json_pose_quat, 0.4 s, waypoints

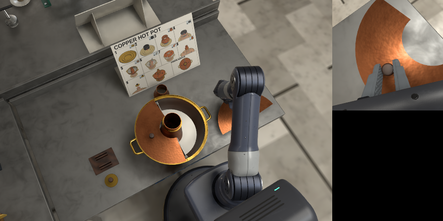R 404 -284 811, -16 -52 -84, -95 31 0, 21. Base. Camera 56 339 2195, 32 -19 -93, -45 -89 3
{"arm": {"position": [0.404, -0.284, 0.811], "rotation": [0.228, 0.564, -0.776, 0.168], "gripper": 0.021}, "base": [0.000, 0.000, 0.000]}

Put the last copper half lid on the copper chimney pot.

{"arm": {"position": [0.372, -0.263, 0.972], "rotation": [0.259, 0.392, -0.876, 0.111], "gripper": 0.000}}
